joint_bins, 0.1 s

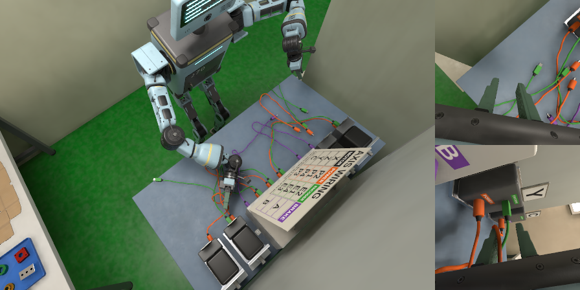R joints 97 27 -106 66 5 -89 26, 702 -380 95, 62 -77 -14, 9 -11 99, 30. L joints 125 73 -102 129 67 -88 91, 448 378 172, 34 24 -91, 58 -82 0, 31. Torso joints 440. Base. Camera 894 -494 1198, -37 23 -90, 64 76 -7

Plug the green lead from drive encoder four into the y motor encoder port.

129 130 129 132 130 127 127 69 128 128 128 128 128 128 128 72 128 128 128 128
